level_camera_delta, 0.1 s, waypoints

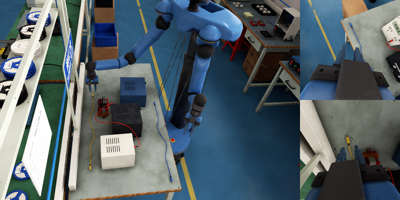R -337 1276 1422, 1 100 0, 98 -1 18, 30. L 336 1136 917, -25 80 -55, -91 1 42, 30. Base. Camera 1352, 6 69 72, 100 -9 0

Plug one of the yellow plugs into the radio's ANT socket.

R492510504500506501500 L500499501500500500500 B500500500
